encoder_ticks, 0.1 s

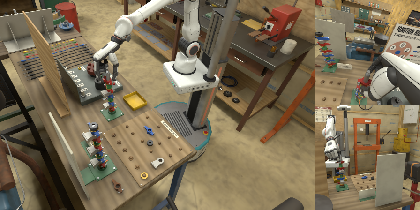R joints -8 3 112 21 31 -14, 636 183 259, 0 38 -92, 100 0 0, 25, tips 22 34 177, 22 99 178, 9 61 102, -14 58 90, -31 56 79. Torso joints 502. Base. Camera 755 1105 983, -30 -64 -71, -93 35 8
1955,2086,3323,2292,2401,1887,25,22,34,177,22,99,178,9,61,102,-14,58,90,-31,56,79,502,0,0,2048

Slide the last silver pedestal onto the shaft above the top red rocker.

1956,2084,3317,2283,2410,1892,25,21,33,177,22,99,178,9,62,105,-14,58,93,-30,56,81,502,0,0,2048
